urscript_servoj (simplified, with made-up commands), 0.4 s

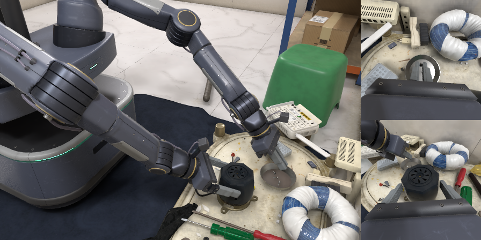R joints 11 103 17 64 147 30 -30, 622 45 142, 70 52 -49, 59 -80 0, 99. L joints 23 107 43 33 66 -21 46, 742 200 119, 64 -1 -77, -1 -100 0, 8. Torso joints 38. Camera 784 -571 790, -37 72 -58, 89 46 0
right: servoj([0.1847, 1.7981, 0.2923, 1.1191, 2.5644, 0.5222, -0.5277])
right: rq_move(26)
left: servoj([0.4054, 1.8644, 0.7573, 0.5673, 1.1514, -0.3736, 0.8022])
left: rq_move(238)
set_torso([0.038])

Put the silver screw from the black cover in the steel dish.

right: servoj([0.1832, 1.8040, 0.2931, 1.1091, 2.5665, 0.5141, -0.5239])
right: rq_move(43)
left: servoj([0.3978, 1.8883, 0.7610, 0.5177, 1.1721, -0.3521, 0.7654])
left: rq_move(255)
